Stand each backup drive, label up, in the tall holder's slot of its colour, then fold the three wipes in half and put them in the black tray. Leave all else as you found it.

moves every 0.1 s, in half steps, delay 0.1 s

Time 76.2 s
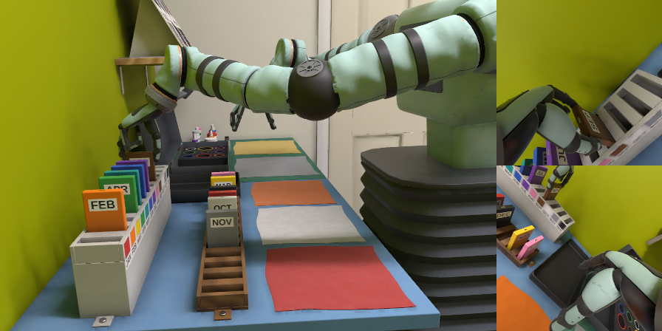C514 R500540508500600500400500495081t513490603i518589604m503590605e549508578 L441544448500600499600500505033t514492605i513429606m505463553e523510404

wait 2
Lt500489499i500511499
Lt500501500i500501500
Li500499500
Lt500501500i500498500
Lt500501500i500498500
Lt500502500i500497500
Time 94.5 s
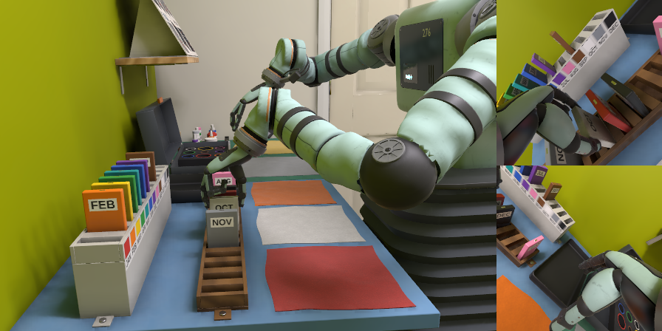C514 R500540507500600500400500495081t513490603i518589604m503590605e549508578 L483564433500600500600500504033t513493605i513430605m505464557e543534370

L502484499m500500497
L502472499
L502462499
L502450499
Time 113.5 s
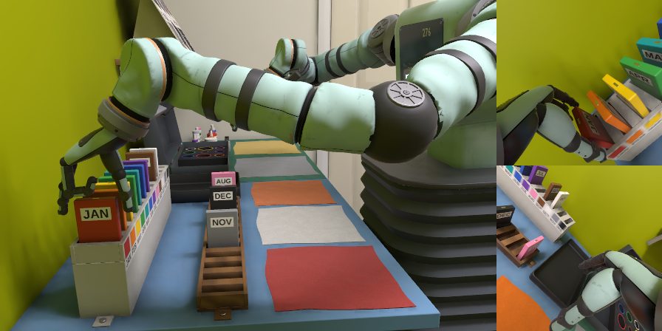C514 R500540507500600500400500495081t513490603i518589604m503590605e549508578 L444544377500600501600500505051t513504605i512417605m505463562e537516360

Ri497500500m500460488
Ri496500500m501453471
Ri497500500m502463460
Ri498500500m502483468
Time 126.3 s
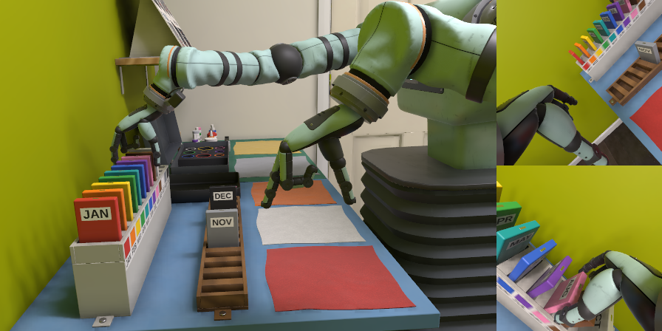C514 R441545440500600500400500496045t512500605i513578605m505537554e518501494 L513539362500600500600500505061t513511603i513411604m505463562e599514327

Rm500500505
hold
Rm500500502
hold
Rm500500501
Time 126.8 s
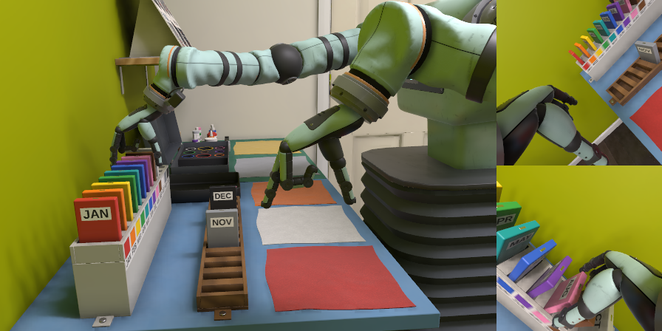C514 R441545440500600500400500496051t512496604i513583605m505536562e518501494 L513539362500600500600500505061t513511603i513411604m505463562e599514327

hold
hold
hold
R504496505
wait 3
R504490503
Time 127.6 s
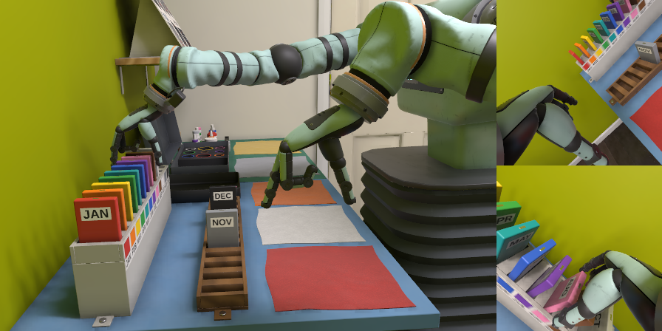C514 R441544440500600500400500496051t512496604i513583605m505536562e518501494 L513539362500600500600500505061t513511603i513411604m505463562e599514327

R505480502
R505468502
R506460504
R518454505e493484517
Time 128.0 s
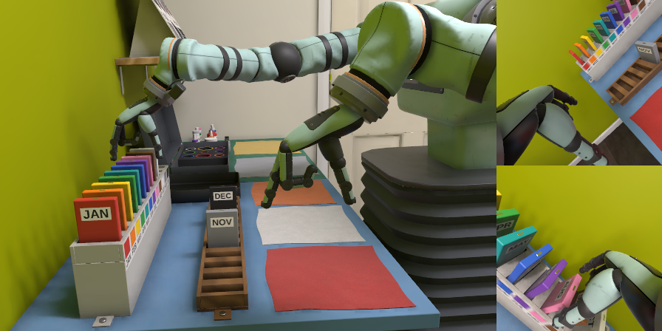C514 R441540440500600500400500496051t512496605i513583605m505536562e518500495 L513539362500600500600500505061t513511603i513411604m505463562e599514327

R538454504
R563470505
R581488507
R589498505
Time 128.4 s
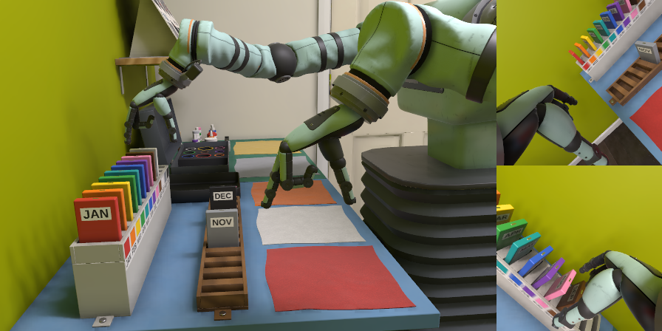C514 R451533440499600500400499496051t512496605i513583605m505536562e516500503 L513539362500600500600500505061t513511603i513411604m505463562e599514327

R588504497e503526525 L501496502498500501500
R576514474
R563526451 L503498501
R555534440
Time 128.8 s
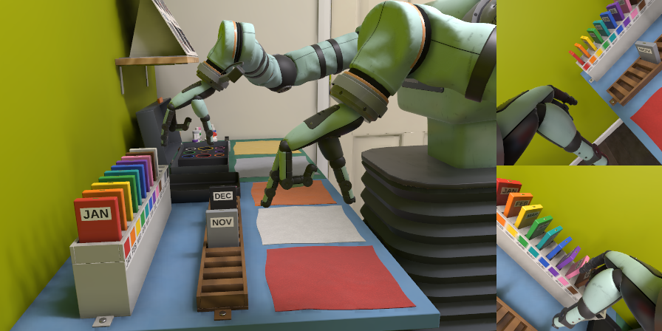C514 R468535437499600500400499496051t512496605i513583605m505536562e517507508 L513539362500600500600500505061t513511603i513411604m505463562e599514327

R549534436
R546534435
R545536438
R540544449
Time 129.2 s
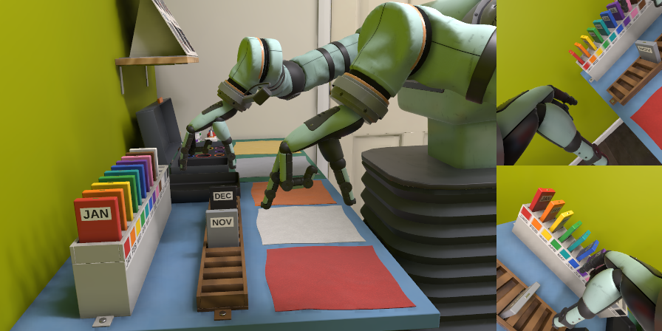C514 R479544422500600500400500496051t512496605i513583605m505536562e520510497 L513539362500600500600500505061t513511603i513411604m505463562e599514327

R529554464
R515556481
R507554496e508514494
R504544503e500502500
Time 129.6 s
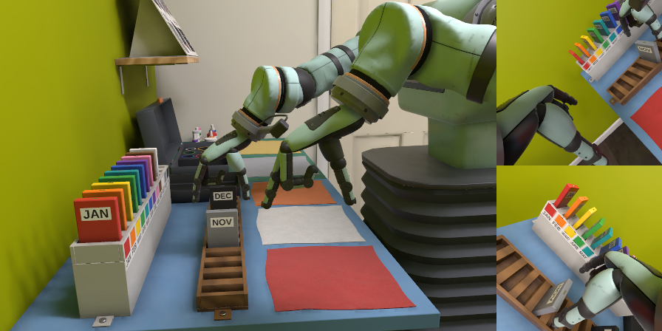C514 R483556415500600500400500496051t512496605i513583605m505536562e525515489 L513539362500600500600500505061t513511603i513411604m505463562e599514327

R502530504e497494499
R502520504e499496498
R502514504
hold
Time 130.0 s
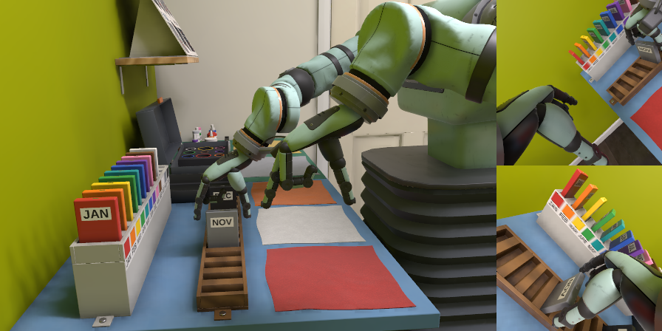C514 R483563415500600500400500496051t512496605i513583605m505536562e524515489 L513539362500600500600500505061t513511603i513411604m505463562e599514327

hold
Rt500503500i500497500
Rt500505500i500495500
R503498501i500495500
Rt500504500i500495500
Rt500504500i500495500
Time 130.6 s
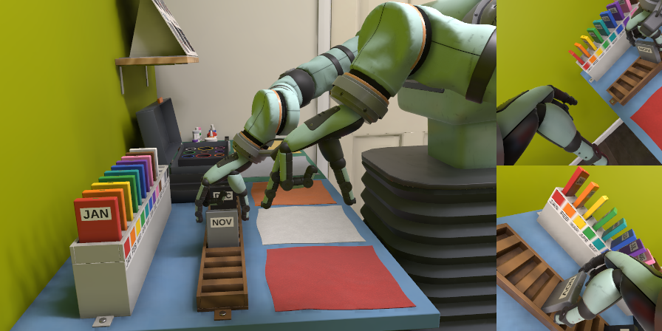C514 R483564415500600500400500496044t512500605i513578605m505536562e525515489 L513539362500600500600500505061t513511603i513411604m505463562e599514327

Rt500504500i500495500
Rt500504500i500495500
Rt500504500i500495500
Ri500495500
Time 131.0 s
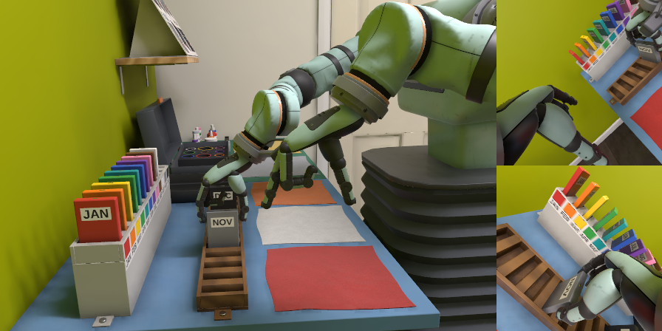C514 R484564415500600500400500496038t512504605i513573605m505536562e525515489 L513539362500600500600500505061t513511603i513411604m505463562e599514327

Rt500501500i500497500
Rt501510500i501489500m500500498
Rt501518499i501482498m500500497
Rt501521498i501480497
Rt501522497i501479496m500500497
Rt501522497i502479496m500500497
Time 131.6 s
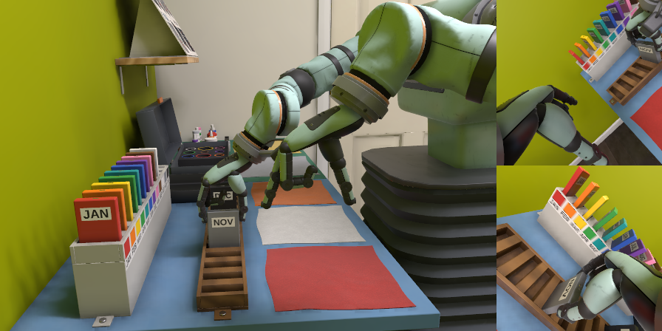C514 R484564415500600500400500496034t512506605i513569606m505536560e525515489 L513539362500600500600500505061t513511603i513411604m505463562e599514327

hold
Rm500500497
R502494504
R502490504
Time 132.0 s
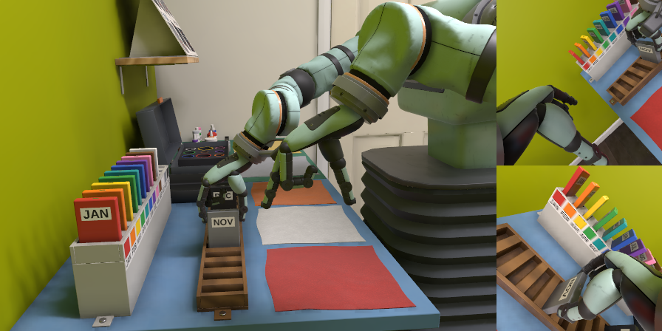C514 R484564415500600500400500496034t512506604i513569605m505537556e525515489 L513539362500600500600500505061t513511603i513411604m505463562e599514327

R501486502m500500498
R501484502
R504480503
R504470503m500501499
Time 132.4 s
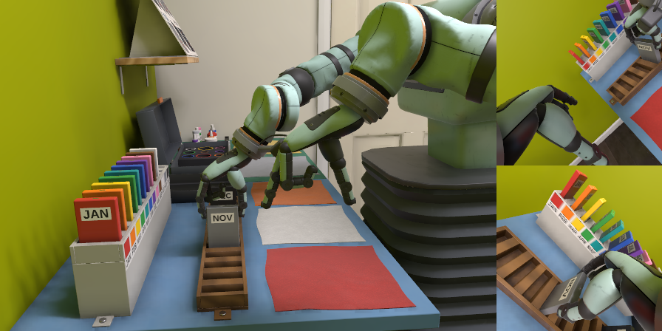C514 R483562415500600500400500496034t512506604i513569605m505537554e524514489 L513539362500600500600500505061t513511603i513411604m505463562e599514327

R501460502
R501446502
R504436503
R504426503
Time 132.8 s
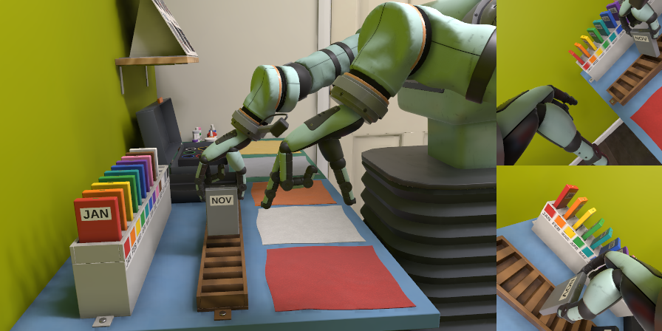C514 R483552415500600500400500496034t512506604i513569605m505537553e523512490 L513539362500600500600500505061t513511603i513411604m505463562e599514327

R501418506e487460500
R493426526e482464518
R484444550
R475466568501500502500
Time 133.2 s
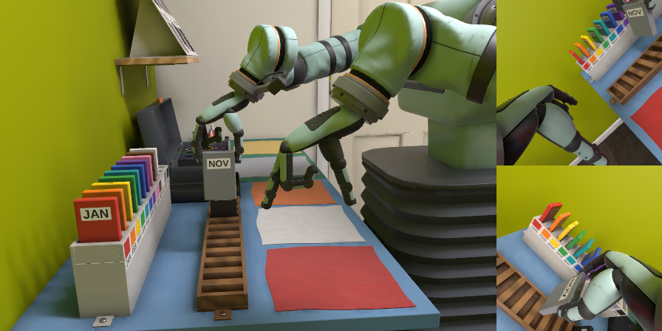C514 R482537418500600500400500496034t512506604i513569605m505537553e520504492 L513539362500600500600500505061t513511603i513411604m505463562e599514327

R472484578500500504500
R472490583500500504500
R472492583502500504500
R472492580502500504500
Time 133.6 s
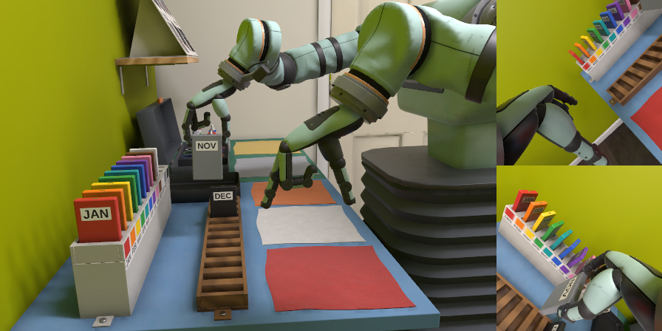C514 R475534435497600500400497495034t512506604i513569605m505537553e516505507 L513539362500600500600500505061t513511603i513411604m505463562e599514327

R472492578500500504500
R471492581500500504500
R471490581500500504500
R468492580500500504500
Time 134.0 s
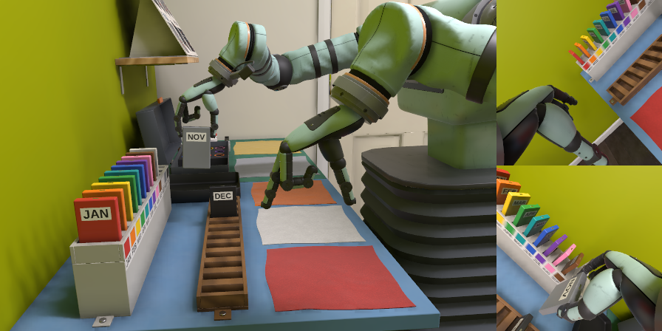C514 R469532453493600500400493495034t512506604i513569605m505537553e516506523 L513539362500600500600500505061t513511603i513411604m505463562e599514327

R464494576
R449496556502502504500
R436500533500502504500
R433500513
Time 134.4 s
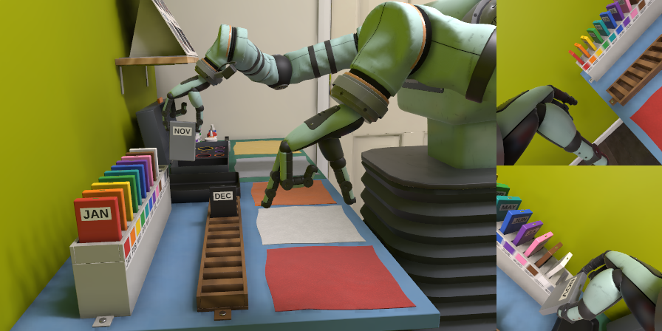C514 R458532467491600500401491496034t512506604i513569605m505537553e518507534 L513539362500600500600500505061t513511603i513411604m505463562e599514327

R436502502
R448502499501500502500
R462500499
R475498499
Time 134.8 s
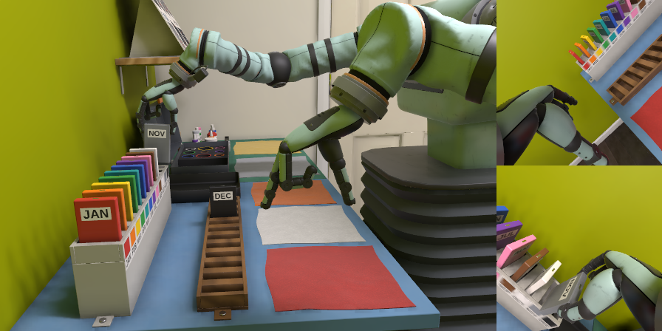C514 R445533467490600500401490496034t512506604i513569605m505537553e516505529 L513539362500600500600500505061t513511603i513411604m505463562e599514327

R485496501
R494498501
hold
hold
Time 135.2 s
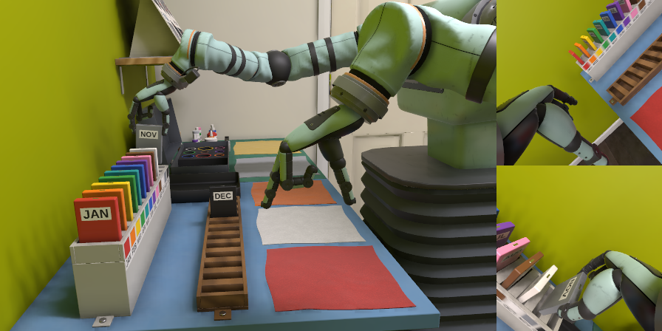C514 R442533467490599500401490496034t512506604i513569605m505537553e516504526 L513539362500600500600500505061t513511603i513411604m505463562e599514327

hold
hold
R500506500
R497516499
R500516500
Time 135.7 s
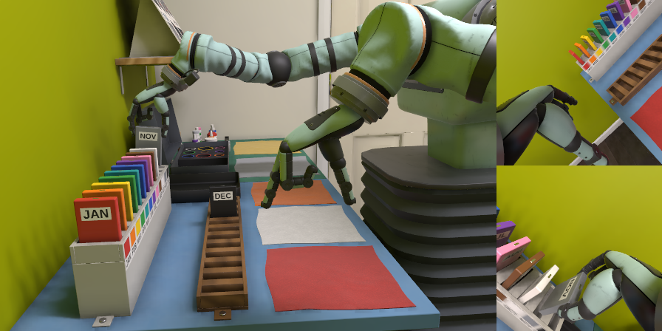C514 R441535467490599500401490496034t512506604i513569605m505537553e516504526 L513539362500600500600500505061t513511603i513411604m505463562e599514327

R501510502
R504506503
R504504503
R504502503
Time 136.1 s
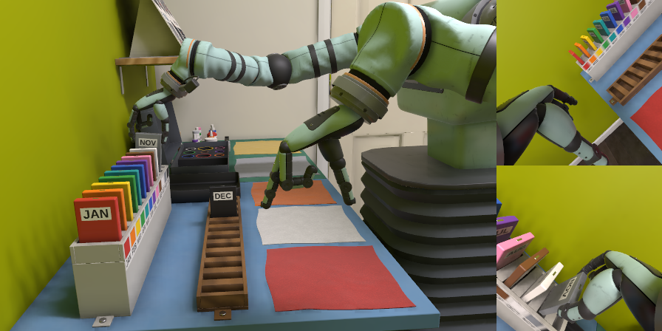C514 R441538467490599500401490496034t512506604i513569605m505537553e516506526 L513539362500600500600500505061t513511603i513411604m505463562e599514327

R505502502499500498500t500522497
R501504502501500493500
R495506503501500488500
R492508502500500487500
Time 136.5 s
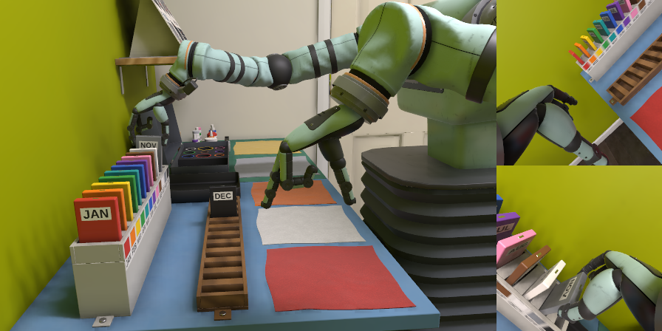C514 R441540467493600500400493496034t512507604i513569605m505537553e516506525 L513539362500600500600500505061t513511603i513411604m505463562e599514327

R492512502499500489500
R498512501
R502510504
R502508504500500500500
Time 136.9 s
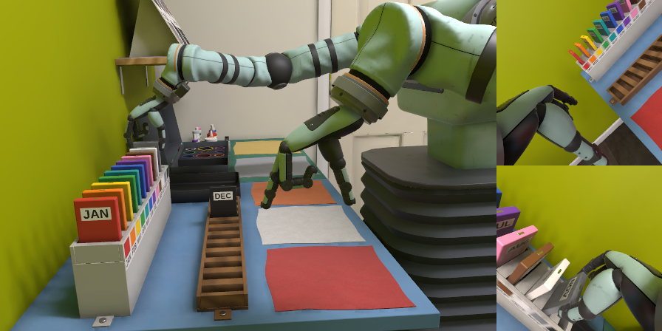C514 R439543467500600500400500496034t511507604i513569605m505537553e516505521 L513539362500600500600500505061t513511603i513411604m505463562e599514327

R504504503
R504500503
hold
hold
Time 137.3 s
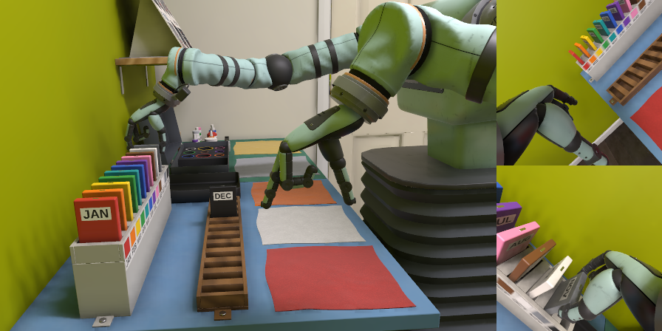C514 R439544467500600500400500496034t511507604i513569605m505537553e516506521 L513539362500600500600500505061t513511603i513411604m505463562e599514327

Rt501516499i501484498
Rt500506500i500495500
Rt500499500i500501500
Rt500499500i500501500
Rt500498500i500501500
Rt500498500i500502500
Rt500495500i500507500m500500501
Rt501491500i500511500m500499505
Rt501493500m500499506
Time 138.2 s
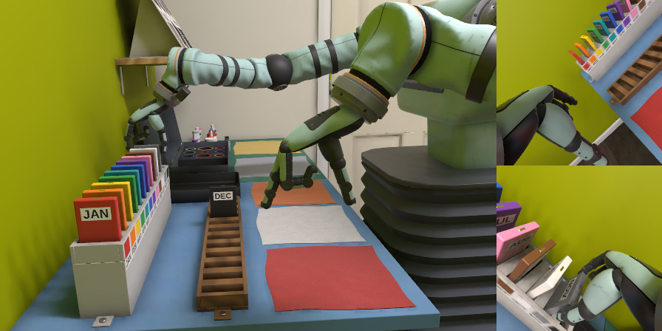C514 R439544467500600500400500496040t511503604i512574605m505537553e516506521 L513539362500600500600500505061t513511603i513411604m505463562e599514327

Rm500499506
Rm500500505
Rt501500500
hold
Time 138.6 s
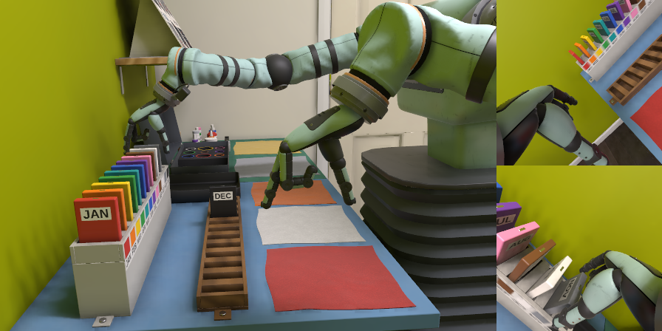C514 R439544467500600500400500496051t512496604i512583605m505536560e516506521 L513539362500600500600500505061t513511603i513411604m505463562e599514327

hold
R503490501
R503480501
R504468503e496480500
R506458504e495476504
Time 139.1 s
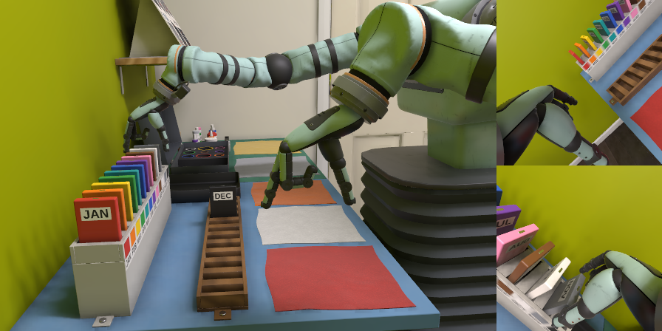C514 R439543467500600500400500496051t513496604i512583605m505536562e516505521 L513539362500600500600500505061t513511603i513411604m505463562e599514327

R522454505e496484515
R546458502
R567472505
R585490505
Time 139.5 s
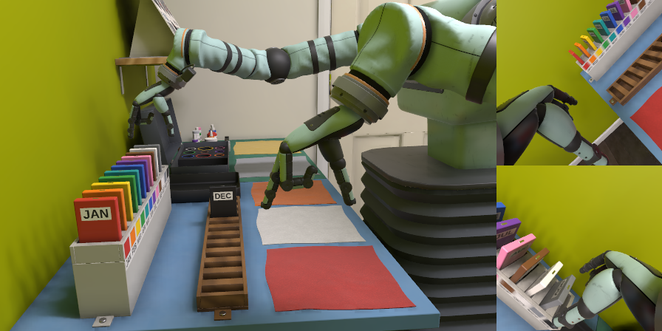C514 R444534467499600500400499496051t513496604i512583605m505536562e515502525 L513539362500600500600500505061t513511603i513411604m505463562e599514327

R592502502
R591508495
R580522477
R568538458
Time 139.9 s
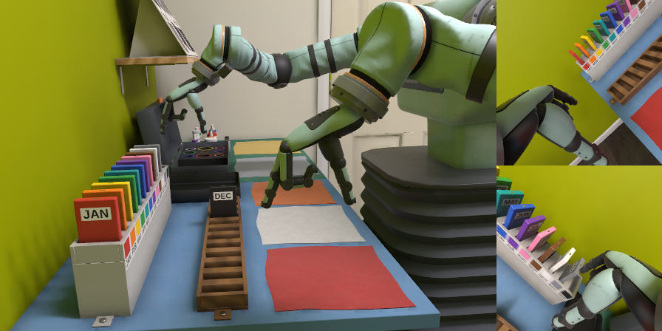C514 R463534466499600500400499496051t513496604i512583605m505536562e518506534 L513539362500600500600500505061t513511603i513411604m505463562e599514327

R561544448
R559546449
R552554457
R540560467
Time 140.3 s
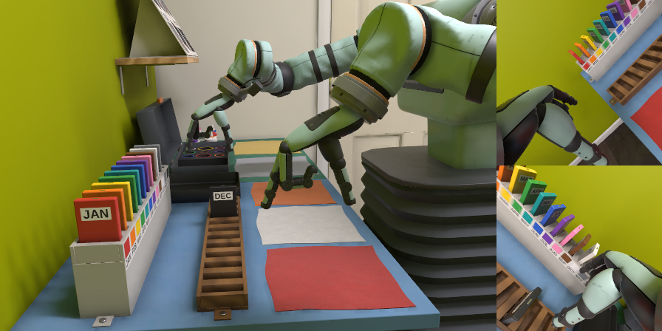C514 R477544456500600500400500496051t513496604i512583605m505536562e519512529 L513539362500600500600500505061t513511603i513411604m505463562e599514327

R523560482
R509558496
R504548503
R502534504
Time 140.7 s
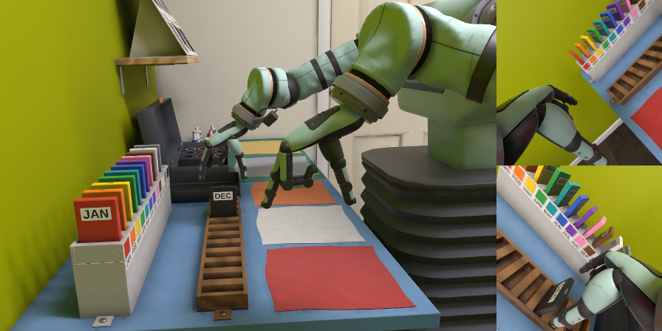C514 R482557451500600500400500496051t513496604i512583605m505536562e521520525 L513539362500600500600500505061t513511603i513411604m505463562e599514327

R501524502e503504501
R503516501
hold
hold
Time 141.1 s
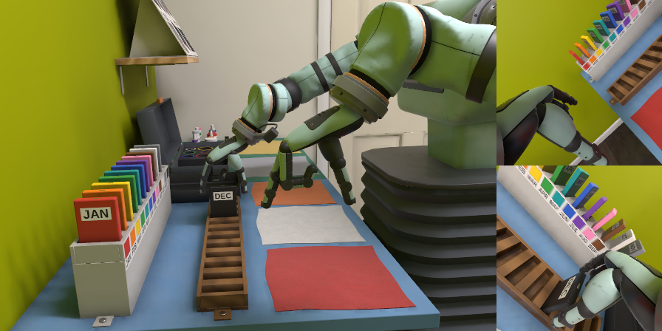C514 R482564451500600500400500496051t513496604i512583605m505536562e522522525 L513539362500600500600500505061t513511603i513411604m505463562e599514327

hold
Rt500505500i501495500
hold
Rt500505500i500496500
Rt500504500i500496500
Rt500505500i500495500
hold
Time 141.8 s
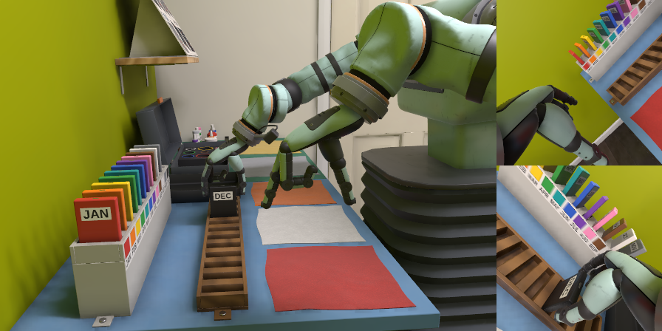C514 R482564451500600500400500496042t513502605i513576605m505536562e522522525 L513539362500600500600500505061t513511603i513411604m505463562e599514327

Rt500504500i500496500
Rt500504500i500495500
hold
Rt500501500i500497500
Rt500510500i500490500m500500499
Rt501518498i501482498m500500497
Rt501521498i501480498
